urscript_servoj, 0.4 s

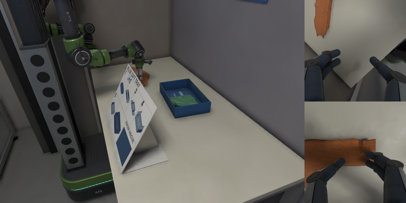R joints -21 -4 94 33 -63 124, 433 -26 47, 0 2 -100, -36 -93 -2, 45, tips 0 -32 145, 12 30 147, -12 31 147. L joints 8 -48 133 16 -100 21, 189 204 112, 37 4 -93, -78 -52 -34, 66, tips 0 42 146, 12 -41 146, -12 -41 147. Torso joints 748. Base. Camera 156 -1223 625, 24 81 -53, 95 -30 -4
servoj([-0.3667, -0.0780, 1.6336, 0.5773, -1.1066, 2.1629]) # right
rq_move(164) # right
set_thumb([0.000, -0.032, 0.145]) # right
set_index([0.012, 0.030, 0.147]) # right
set_middle([-0.012, 0.031, 0.147]) # right
servoj([0.1474, -0.8465, 2.3242, 0.2790, -1.7444, 0.3612]) # left
rq_move(122) # left
set_thumb([0.000, 0.042, 0.146]) # left
set_index([0.012, -0.041, 0.146]) # left
set_middle([-0.012, -0.041, 0.147]) # left
set_torso([0.748])
set_base([0.000, 0.000, 0.0000])

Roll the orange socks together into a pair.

servoj([-0.4012, -0.0636, 1.6203, 0.5478, -1.0905, 2.2050]) # right
set_index([0.012, 0.031, 0.147]) # right
rq_move(120) # left
set_middle([-0.012, -0.041, 0.146]) # left
set_base([0.000, 0.000, 0.0001])
